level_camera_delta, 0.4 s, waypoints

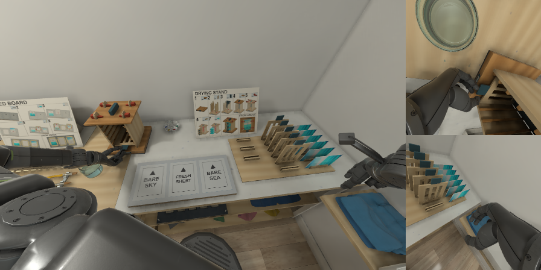R 453 401 190, 0 100 0, 84 0 55, 34, tips 15 22 125, 23 71 125, 6 71 126, -10 40 66, -21 39 60. L -458 603 466, 42 23 88, 14 -97 19, 13, tips 15 -33 124, 24 -61 126, 6 -60 125, -10 -40 66, -22 -39 59. Base. Head 23 46. Camera 666, 0 72 70, 100 0 0

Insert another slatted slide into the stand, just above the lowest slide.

R500500500500500500501t500500500i500500500m500500500r500500500l500500500 L502487467500499500501t500500500i500500500m500500499r500500500l500500500 B500500500
